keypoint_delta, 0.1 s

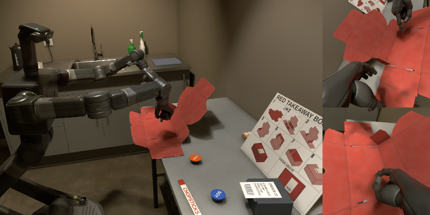R -37 595 1168, -32 93 -15, 48 30 82, 0, tips 33 78 94, 29 110 121, 5 40 64, -10 38 59, -22 37 54. L -84 538 1496, -6 100 3, -86 -6 51, 91, tips 15 6 124, 21 -97 126, 4 -102 125, -12 -99 122, -28 -100 105. Base. Camera 1530, -1 40 92, 100 3 0

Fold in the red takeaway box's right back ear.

R519495423488502542491498542t499500500m500499500r499500500l500500500 L515499440521502513488498491t500495500i500503500m500505500r500505500l500502501 B500500500
